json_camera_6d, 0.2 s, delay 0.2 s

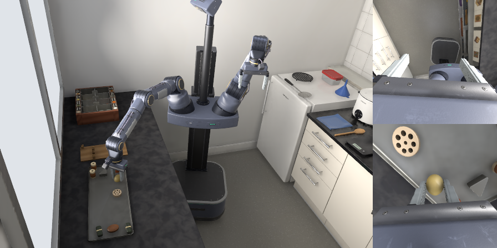R -366 285 1721, -5 83 56, -94 -24 26, 36. L 330 -191 1628, -5 83 56, -100 -5 -1, 110. Base. Camera 1248, 5 -83 -56
{"right": {"position": [-0.366, 0.285, 1.721], "rotation": [-0.349, 0.506, -0.789, -0.936, -0.236, 0.262], "gripper": 0.036}, "left": {"position": [0.330, -0.191, 1.628], "rotation": [-0.022, 0.558, -0.830, -0.999, -0.053, -0.009], "gripper": 0.110}, "base": [0.000, 0.000, 0.000]}

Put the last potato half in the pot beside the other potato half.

{"right": {"position": [-0.378, 0.223, 1.723], "rotation": [-0.393, 0.496, -0.775, -0.918, -0.256, 0.302], "gripper": 0.036}, "left": {"position": [0.331, -0.191, 1.628], "rotation": [-0.022, 0.557, -0.830, -0.999, -0.053, -0.009], "gripper": 0.110}, "base": [0.000, 0.000, 0.000]}
